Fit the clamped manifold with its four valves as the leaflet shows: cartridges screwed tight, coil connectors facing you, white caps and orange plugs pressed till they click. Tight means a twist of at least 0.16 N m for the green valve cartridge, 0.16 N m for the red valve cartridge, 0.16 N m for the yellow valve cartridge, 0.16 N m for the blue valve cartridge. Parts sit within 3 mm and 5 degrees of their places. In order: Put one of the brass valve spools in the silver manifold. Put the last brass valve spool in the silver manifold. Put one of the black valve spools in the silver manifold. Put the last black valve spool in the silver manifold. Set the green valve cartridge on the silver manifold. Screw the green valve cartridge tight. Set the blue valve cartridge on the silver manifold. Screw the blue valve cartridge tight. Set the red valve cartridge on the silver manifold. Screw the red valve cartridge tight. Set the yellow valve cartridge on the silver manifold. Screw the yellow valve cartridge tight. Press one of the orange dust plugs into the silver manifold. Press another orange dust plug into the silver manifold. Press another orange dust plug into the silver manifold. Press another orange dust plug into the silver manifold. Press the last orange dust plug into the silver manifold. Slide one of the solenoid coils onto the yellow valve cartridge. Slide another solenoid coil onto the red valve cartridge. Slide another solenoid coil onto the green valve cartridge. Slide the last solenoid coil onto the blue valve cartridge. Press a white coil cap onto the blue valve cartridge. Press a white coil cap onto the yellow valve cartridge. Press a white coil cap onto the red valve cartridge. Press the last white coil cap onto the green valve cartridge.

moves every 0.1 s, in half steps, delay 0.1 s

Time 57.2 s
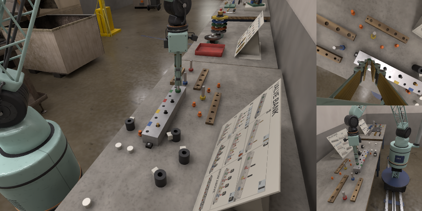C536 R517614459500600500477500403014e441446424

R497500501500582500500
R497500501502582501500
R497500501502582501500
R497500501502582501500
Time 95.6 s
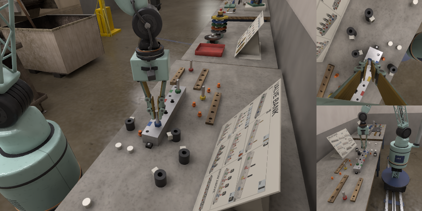C536 R490614397501600500402501520014e423432392

R500502500502582501500
R500502500502584501500
R500502500502584501500
R500502500500582500500
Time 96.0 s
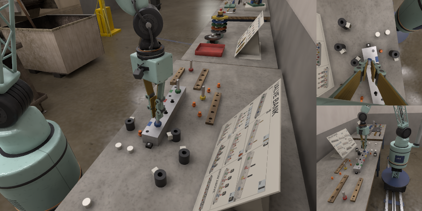C536 R490614397500600500431500573014e423432392

R500502500500560500500
R500502500500528500500
hold
hold
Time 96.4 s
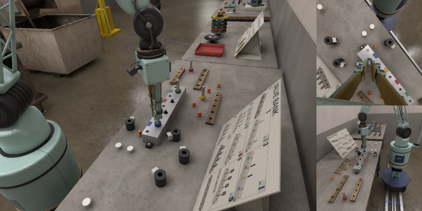C536 R490614397500600500468500595014e423432392

R500500500500500500500
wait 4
R500500500500500500510
R500500500500500500509
hold
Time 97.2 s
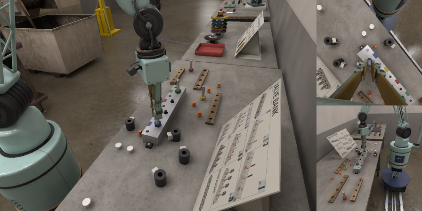C536 R490614397500600500468500595014e423432392

hold
R500500500500486500500
R500500500500456500500
R500502500500432500500
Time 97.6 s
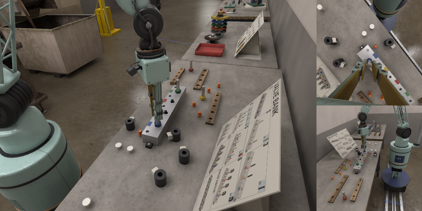C536 R490614398500600500465500594023e423432392

R500502500500422500500
R500502500500418500500
R500500500500418500500
R500500500500418500500
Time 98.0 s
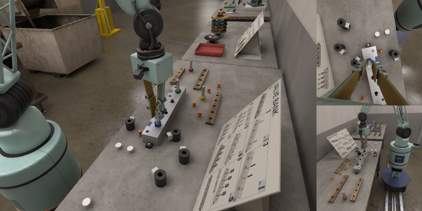C536 R490614398500600500422500562023e423432392

R500500500500418500500
R500500500500418500500
R500500500500416500500
R500500500500418500500
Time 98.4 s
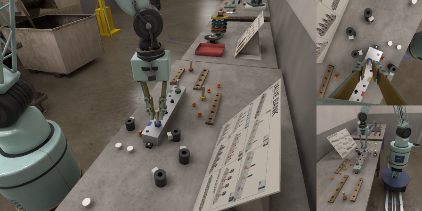C536 R490614398500600500400500507023e423432392

R500500500500418500500
R500500500500418500500
R500500500500418500500
R500500500500418500500
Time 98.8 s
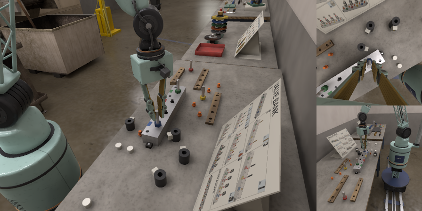C536 R490614398500600500414500448023e423432392

R500500500500418500500
R500500500500418500500
R500500500498418499500
R500500500498418499500
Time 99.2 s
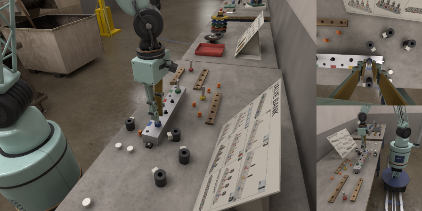C536 R490614398500600500466500406023e423432392

R500500500500418500500
R501500498500418500500
R500500500500418500500
R499500502500418500500
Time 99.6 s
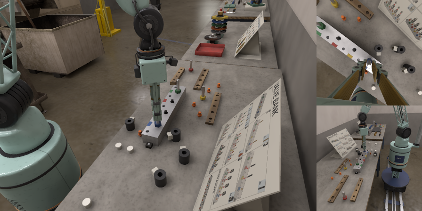C536 R490614397500600500518500402023e423432392

R500500500500418500500
R500500500500418500500
R500500500500416500500
R500500500500418500500
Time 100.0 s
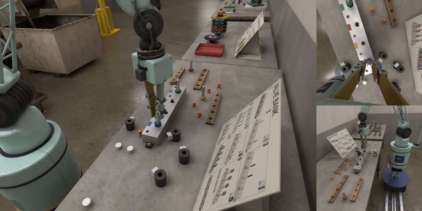C536 R490614398500600500571500429023e423432392

R500500500500418500500
R500500500500418500500
R500500500500418500500
R500500500500418500500
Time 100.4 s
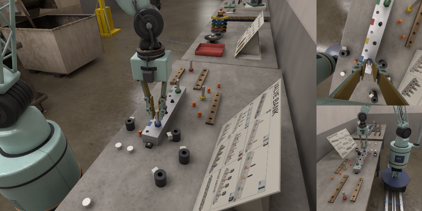C536 R490614398500600500598500482023e423432392

R500500500500418500500
R500500500500418500500
R500500500501418498500
R500500500501418498500
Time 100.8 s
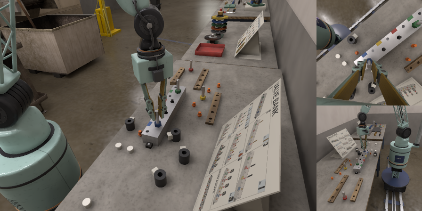C536 R490614398500600500591500541023e424432392

R498500499500418500500
R500500500500418500500
R500500500500418500500
R501500498500420500500
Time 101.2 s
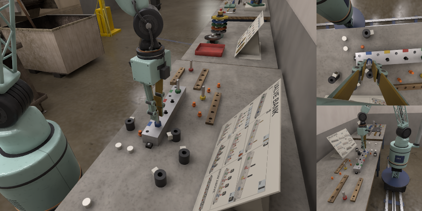C536 R490614398500600500551500586023e423432392

R500500500500444500500
hold
hold
hold
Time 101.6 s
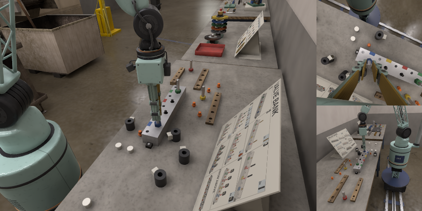C536 R490614398500600500513500599023e423432392

R500500500500500500477
hold
hold
hold
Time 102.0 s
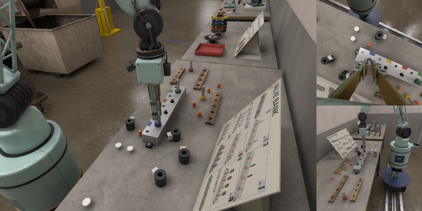C536 R490614398500600500513500599015e423432392

hold
hold
R500500500500514500500
R500500500500544500500
R500500500500570500500
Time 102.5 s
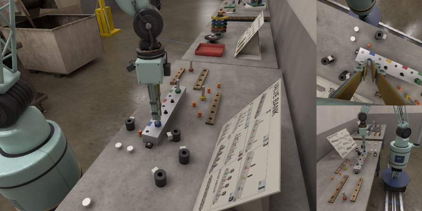C536 R490614398500600500521500598014e423432391

R500500500500582500500
R500500500500582500500
R500500500500584500500
R500500500500582500500
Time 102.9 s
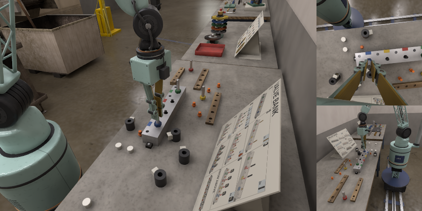C536 R490614398500600500566500575014e423432392

R500500500500582500500
R500500500500582500500
R500500500500584500500
R501500498502584501500
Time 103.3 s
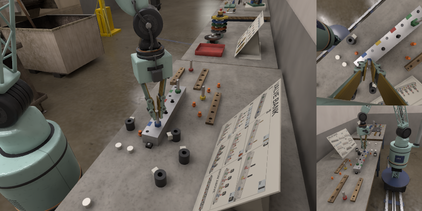C536 R490614398501600500599500516014e423432392

R501500498502582501500
R500500500500582500500
R500500500500582500500
R498500499500584500500
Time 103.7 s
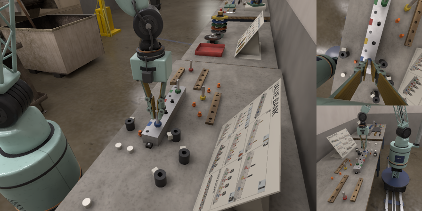C536 R490614398500600500593500464014e423432392

R498500499500584500500
R498500499500584500500
R498500499501582503500
R498500499502582501500
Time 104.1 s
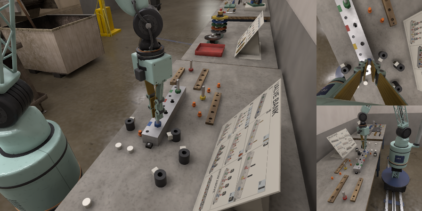C536 R490614398501600500549500413014e423432392

R498500499500584500500
R498500499500584500500
R498500499501582503500
R498500499501582503500
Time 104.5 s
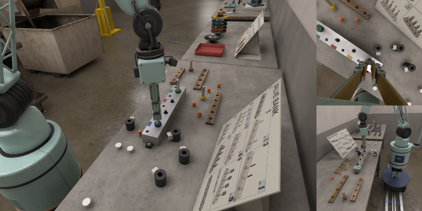C536 R490614398501600500498500400014e423432392

R498500499500584500500
R498500499500584500500
R498500499500582500500
R500500500502582501500
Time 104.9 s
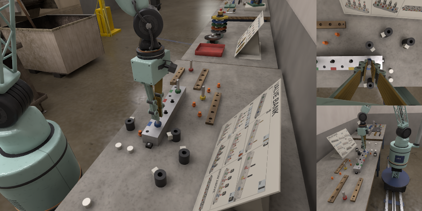C536 R490614397500600500435500424014e423432392

R498500499500584500500
R500500500500584500500
R500500500500582500500
R500500500502582501500
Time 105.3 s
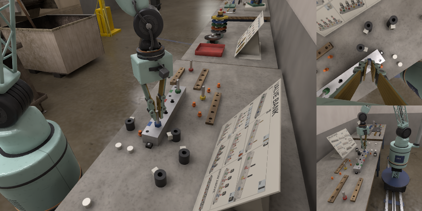C536 R490615397500600500403500475014e424432392

R500500500502582501500
R500500500500584500500
R500500500500584500500
R500500500500582500500
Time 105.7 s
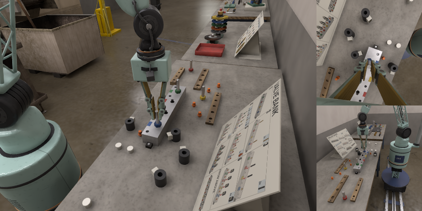C536 R490615397500600500404500527014e424432392

R500500500500582500500
R500500500500584500500
R500500500500584500500
R500500500500580500500
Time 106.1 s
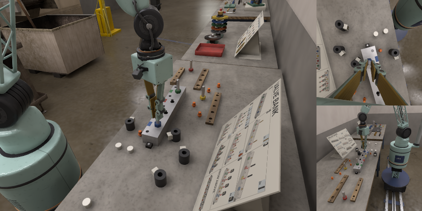C536 R490615397500600500443500582014e424433392

R500500500500552500500
hold
hold
R500500500500500500500
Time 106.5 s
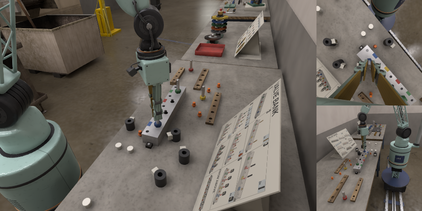C536 R490615397500600500471500596014e424433392

R500500500500500500510
R500500500500500500509
hold
hold
R500500500500496500500
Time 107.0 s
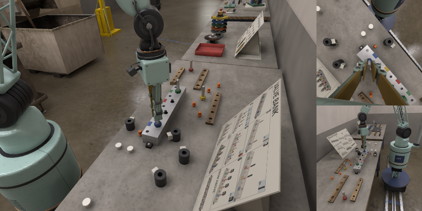C536 R490615397500600500471500596023e424433392

R500500500500470500500
R500500500500438500500
R500500500500420500500
R500500500500416500500
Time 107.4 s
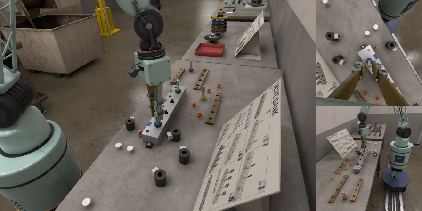C536 R490615397500600500450500587023e424433392

R500500500500418500500
R500500500500418500500
R500500500500418500500
R500500500500416500500
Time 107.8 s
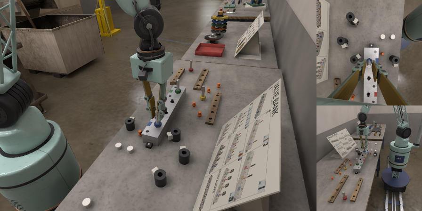C536 R490615397500600500407500536023e424433392

R500500500500416500500
R500500500500418500500
R500500500500418500500
R500500500500418500500
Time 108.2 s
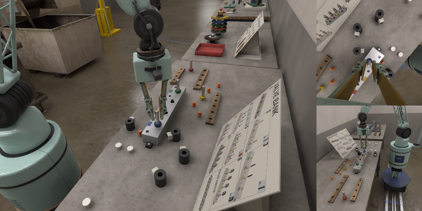C536 R490615397500600500401500483023e424433392

R500500500500418500500
R500500500500418500500
R500500500500418500500
R500500500500418500500
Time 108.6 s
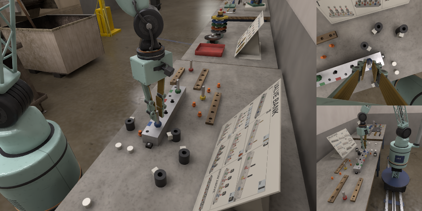C536 R490615397500600500429500430023e424433392

R500500500500418500500
R500500500500416500500
R500500500500418500500
R500500500500418500500
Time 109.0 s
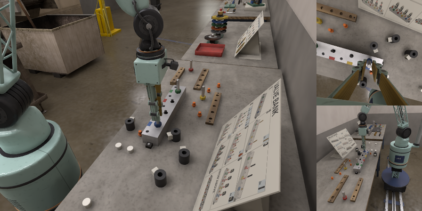C536 R490615398500600500481500402023e424432392

R500500500500418500500
R500500500500416500500
R500500500500418500500
R500500500500418500500
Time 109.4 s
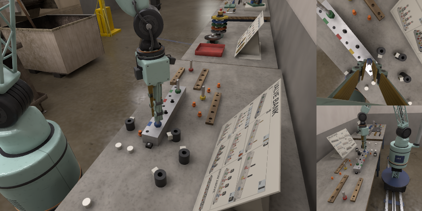C536 R490615398500600500548500412023e424433392

R500500500500418500500
R500500500500416500500
R500500500500416500500
R500500500500418500500
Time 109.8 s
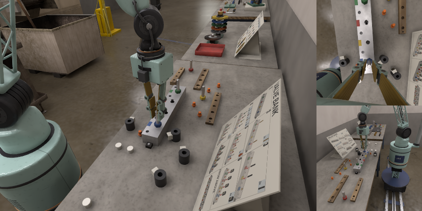C536 R490615398500600500586500449023e424433392

R500500500500418500500
R500500500501418498500
R500500500501418498500
R500500500500418500500
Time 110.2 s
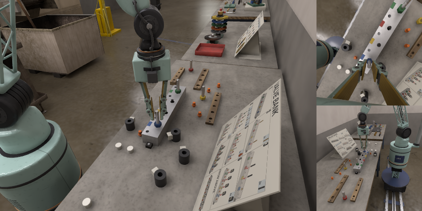C536 R490615398500600500599500514023e424432392

R500500500500418500500
R500500500500416500500
R498500499500416500500
R500500500498418499500
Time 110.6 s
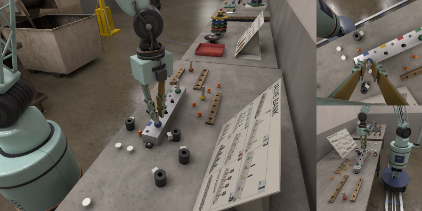C536 R490615398500600500578500563023e424432392

R500500500500418500500
R500500500500418500500
R501502498500436500500
R500500500500468500500
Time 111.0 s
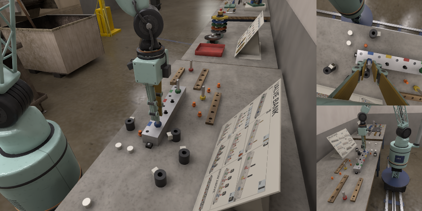C536 R490615397500600500528500596023e424433392

hold
hold
hold
R500500500500500500477
hold
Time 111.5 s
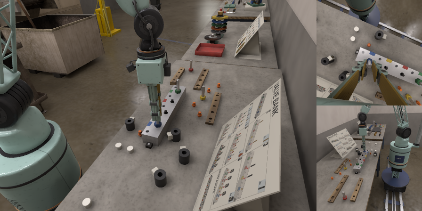C536 R490615397500600500514500599023e424433392

hold
hold
hold
hold
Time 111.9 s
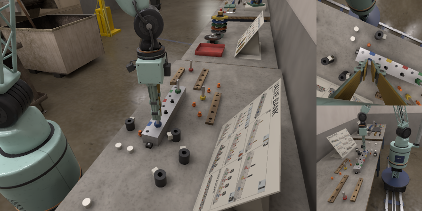C536 R490615397500600500514500599014e424433392

R500500500500518500500
R500500500500550500500
R500500500500574500500
R498500499500582500500
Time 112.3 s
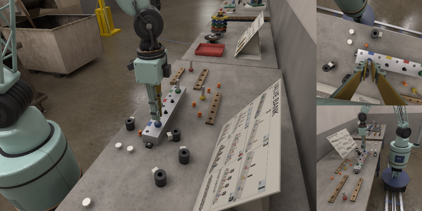C536 R490615398500600500544500590014e424433392

R498500499500582500500
R498500499500582500500
R498500499500584500500
R498500499500584500500
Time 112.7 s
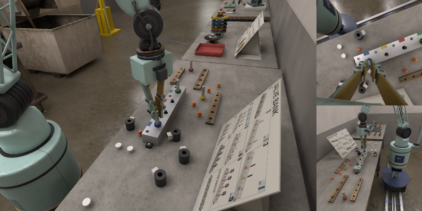C536 R490615398500600500583500555014e424432392

R498500499500582500500
R498500499500582500500
R498500499502584501500
R498500499502584501500
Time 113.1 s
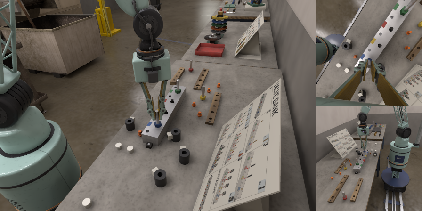C536 R490615398500600500600500497014e423432392

R498500499500582500500
R497500501499582502500
R497500501499582502500
R497500501502582501500
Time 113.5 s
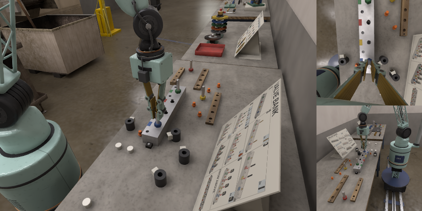C536 R490615398500600500580500441014e423432392

R497500501502582501500
R497500501502582501500
R497500501499582502500
R497500501501582503500
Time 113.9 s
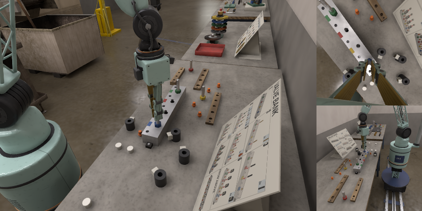C536 R490615398501600500533500405014e423432392

R497500501502582501500
R497500501502582501500
R497500501500584500500
R499500502502584501500
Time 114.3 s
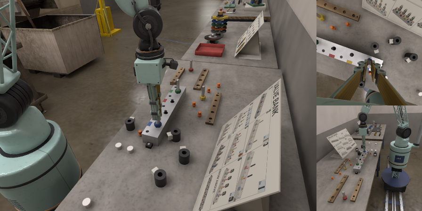C536 R490615398501600500473500404014e423432392

R499500502502582501500
R499500502502582501500
R499500502502582501500
R499500502502582501500
